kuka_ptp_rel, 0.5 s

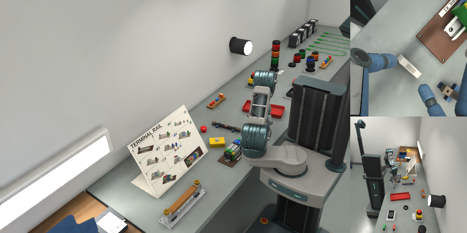R joints 60 101 39 89 -14 67 -59, -191 -308 865, 28 1 -96, 2 -100 0, 55, tips 0 -38 157, 123 0 139, 0 36 157, -123 0 139. Torso joints 568. Base. Camera 1199 432 2015, -58 -59 -56, -66 74 -9

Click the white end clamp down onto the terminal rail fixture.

PTP_REL {A1 -0.92, A2 0.43, A3 1.57, A4 1.04, A5 0.98, A6 -2.62, A7 -0.66}
GRIP(58.2)
SET_index({index_x 0.5, index_y 0.0, index_z -0.9})
SET_middle({middle_x 0.0, middle_y -1.8, middle_z 0.2})
